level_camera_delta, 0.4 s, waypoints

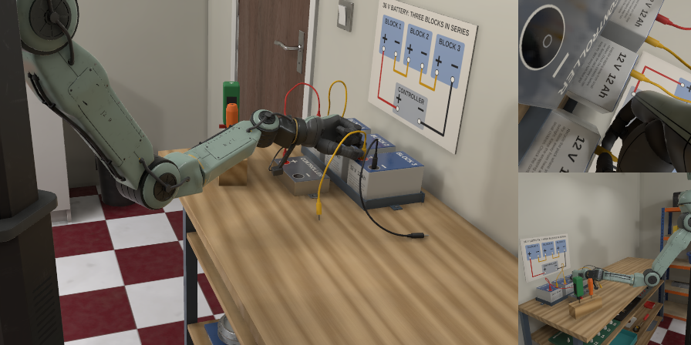R 278 566 1425, 91 21 -36, 38 -3 93, 0, tips 22 43 129, 24 69 132, 8 55 74, -14 52 66. Base. Camera 1530, 2 40 91, 100 -4 0

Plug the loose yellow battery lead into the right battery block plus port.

R497498501500500500512t500490500i498510498m500499506r500498505 B500500500
